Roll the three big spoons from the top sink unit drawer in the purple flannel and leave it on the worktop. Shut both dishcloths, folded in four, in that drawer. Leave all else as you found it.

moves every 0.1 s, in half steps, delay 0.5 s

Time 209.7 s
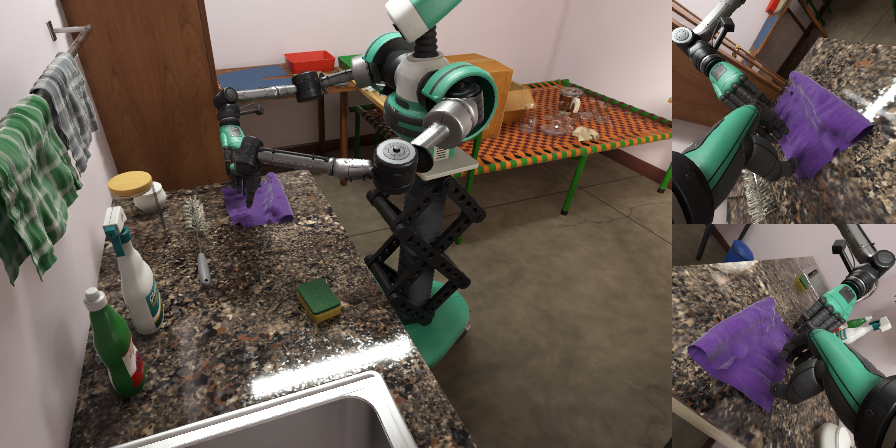C535 R421654539487598482552492415040t515519625i521575625m504574625r487575622l473577609e469618625 L434654502478597506512509401040t515481624i521426625m504426626r487425622l472423609e526611461

R505498503497466505500 L506498501501534507500
R507498504496466504500 L506500501499534506500
R507498504496466504500 L506498501499534506500
R507498504496466504500 L505498503499534506500
R504498504497466505500 L506498501501534507500
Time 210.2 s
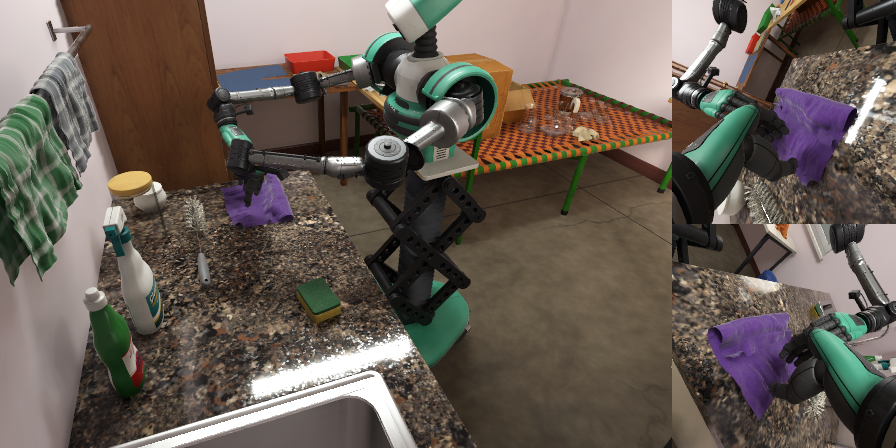C535 R423654540489596474576492436040t515519625i521575625m504574625r487575622l473577609e468617620 L436654503475596514480509402040t515481624i521426625m504426626r487425622l472423609e522611465

R505498503498468504500 L506500501502532505500
R505498503499480502500 L504500500501520503500
R502500501499492502500 L502498501499508502500
L500498500
hold
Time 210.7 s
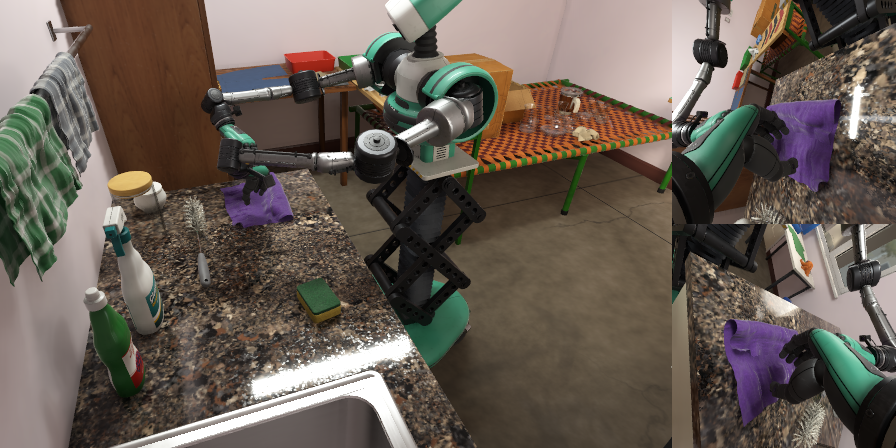C535 R425654540494594467593493463040t515519625i521575625m504574625r487575622l473577609e468614612 L437654503475594522450507414040t515481624i521426625m504426626r487425622l472423609e517610471

hold
B504500500
B512500500
B520500500
R494504499 Lt500500501 B526500500
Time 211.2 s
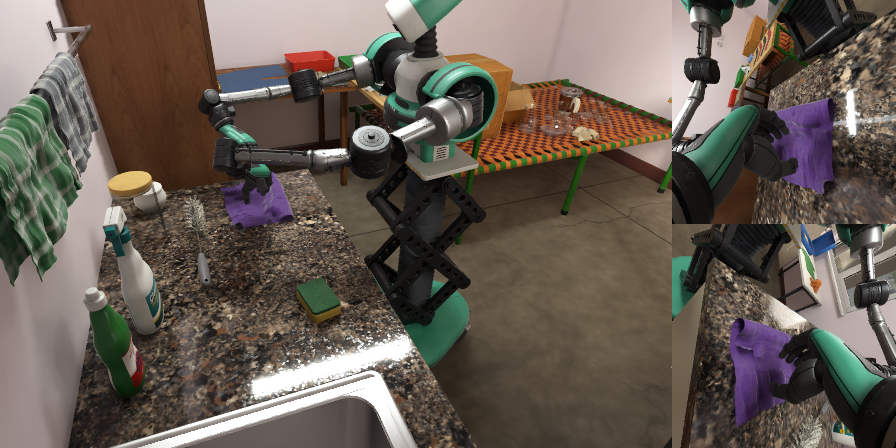C535 R425654541496594465597494475040t515519625i521575625m504574625r487575622l473577609e468612607 L438654504476594526439506421040t515481624i521426625m504426626r487425622l472423609e514609475

B528500500
B526500500
B519500500
B510500500
R508494502
